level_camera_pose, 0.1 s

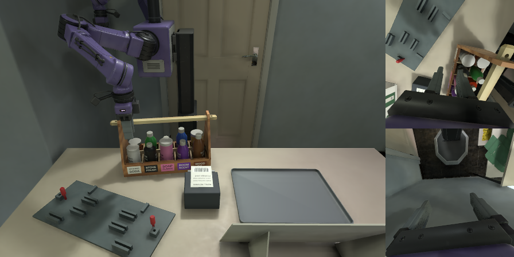R -494 219 1416, 0 100 0, 11 0 -99, 94. L -225 417 721, 0 100 1, -11 -1 99, 33. Base. Camera 640, 0 49 87, 100 1 0
R377555604500600500511500401094 L444604430500600501489499599033 B500500500

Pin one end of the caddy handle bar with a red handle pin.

L429611420500600500488500599033
